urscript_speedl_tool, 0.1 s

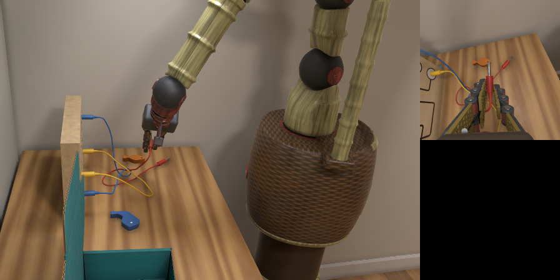R -116 592 1139, -19 81 55, 98 13 15, 14. Camera 734, 5 44 90, 99 -10 0

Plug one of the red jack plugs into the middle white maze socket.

speedl(in_tool([0.008, -0.056, -0.023, 0.12, 0.33, -0.65]), a=5)
rq_move(255)
